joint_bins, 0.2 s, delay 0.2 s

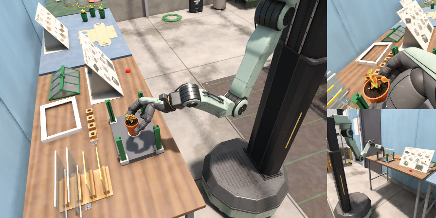R joints -22 17 115 -40 -87 97, 699 101 186, 73 23 -64, 30 -96 -1, 44, tips 19 23 149, 31 87 150, 8 85 150, -13 52 68. Torso joints 599. Base. Camera 723 781 857, -16 -72 -67, -96 27 -6

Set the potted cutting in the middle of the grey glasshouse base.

141 117 124 133 145 133 64 128 128 128 128 128 128 128 128 128 128 128 128 128 128 128 128
